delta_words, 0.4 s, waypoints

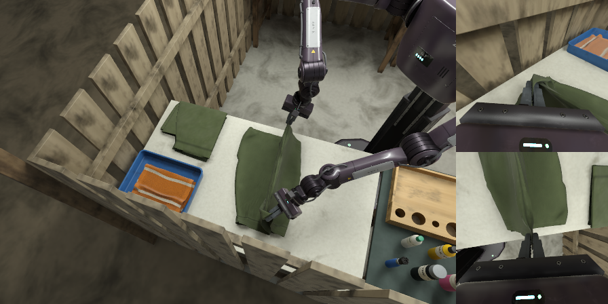R 167 1018 652, -23 97 -6, -91 -20 37, 4. L 54 1090 262, -77 49 -41, -43 8 90, 2. Base. Camera 1211, -8 89 45, 100 9 0

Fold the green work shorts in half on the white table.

R left 6 down 6 away 3 tipright 1 open 2 L left 3 down 3 away 1 tipaway 1 ccw 1 tipleft 1 close 2 B500500500
